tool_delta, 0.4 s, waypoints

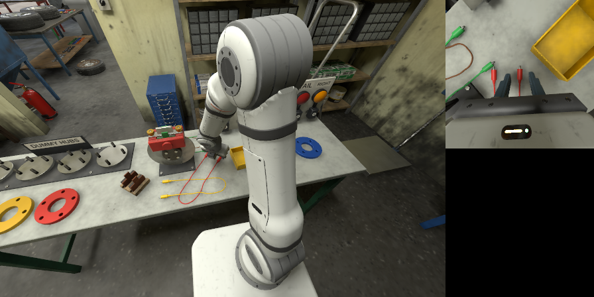R -19 603 484, 14 93 35, 92 1 -39, 38. Base. Head -10 49. Camera 654, 0 75 66, 100 0 0

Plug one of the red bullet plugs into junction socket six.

R490500534 B500500500
